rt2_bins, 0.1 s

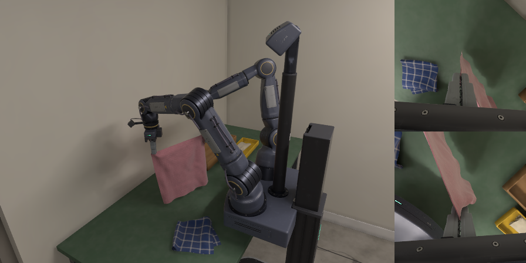R 369 -64 316, 0 -1 -100, 72 -69 1, 2. L 508 188 335, 0 0 -100, 49 -87 0, 1. Base. Camera -254 1048 922, 48 -78 -40, -86 -51 -4

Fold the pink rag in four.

0 128 128 128 128 128 128 255 128 128 128 128 128 128 255 128 128 128
